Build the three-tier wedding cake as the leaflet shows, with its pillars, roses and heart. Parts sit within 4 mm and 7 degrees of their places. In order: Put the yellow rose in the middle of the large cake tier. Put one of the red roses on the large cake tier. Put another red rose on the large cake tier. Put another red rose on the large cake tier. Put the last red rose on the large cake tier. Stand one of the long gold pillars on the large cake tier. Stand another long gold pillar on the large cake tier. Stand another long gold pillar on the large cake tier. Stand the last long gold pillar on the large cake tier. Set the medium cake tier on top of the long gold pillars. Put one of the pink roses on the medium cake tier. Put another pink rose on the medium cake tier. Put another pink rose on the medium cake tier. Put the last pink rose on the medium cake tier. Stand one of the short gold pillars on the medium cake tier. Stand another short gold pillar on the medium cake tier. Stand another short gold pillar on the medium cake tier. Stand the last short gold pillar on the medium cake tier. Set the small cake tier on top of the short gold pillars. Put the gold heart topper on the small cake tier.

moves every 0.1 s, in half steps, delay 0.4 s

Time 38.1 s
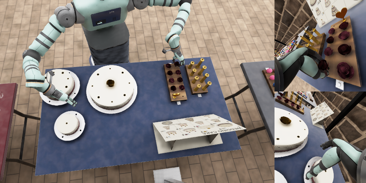C566 R413727339507599511585500447081t513490603i518589604m503590605e354716401 L580755421500600500422500562031t512484604i518440605m503441605e587695506

L414484443500512500500t502490499i500506499m500504499
L415486445500512500500t501489498i500507498
L413486445500512500500t500489498
L412486444498512501500t500489498
L414486443498512501500
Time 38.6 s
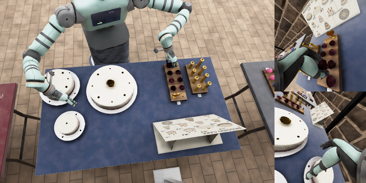C566 R413728339507599511585500447081t513490603i518589604m503590605e354716400 L560745407500600500428500569030t513484604i517441605m503441605e585704486

L415486445500512500500
L417486444500512500500
L415486445499510503500
L415486447499510503500
L417486446498512501500
